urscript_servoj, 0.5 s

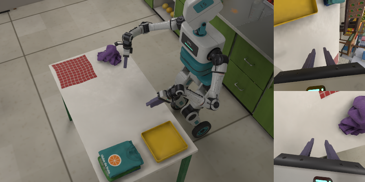R joints 69 37 -52 86 67 -104 -112, 563 -242 916, 15 5 -99, -49 -86 -12, 49. L joints 32 35 -15 110 49 -79 -76, 592 210 922, 64 -37 -67, 69 -11 72, 36. Torso joints 313. Base. Camera 1237 1258 2557, -29 -57 -77, -88 47 -1
servoj([1.2126, 0.6472, -0.8992, 1.4934, 1.1708, -1.8219, -1.9598]) # right
rq_move(158) # right
servoj([0.5530, 0.6107, -0.2656, 1.9154, 0.8596, -1.3702, -1.3274]) # left
rq_move(184) # left
set_torso([0.313])
set_base([0.000, 0.000, 0.0000])

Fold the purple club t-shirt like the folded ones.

servoj([1.2013, 0.7309, -0.9459, 1.4942, 1.1610, -1.8012, -2.2904]) # right
set_base([0.000, 0.000, 0.0003])
